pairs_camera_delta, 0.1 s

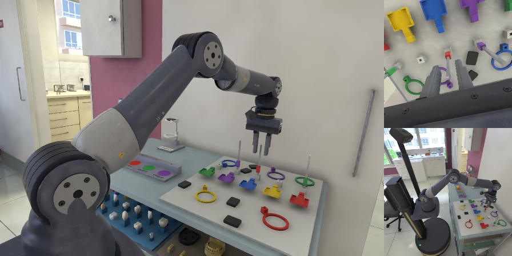R 243 80 813, -4 97 24, -84 -16 52, 28. Base. Camera 383, 4 -97 -24

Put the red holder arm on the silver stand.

position x=+0 y=+0 z=+0 grip=-28
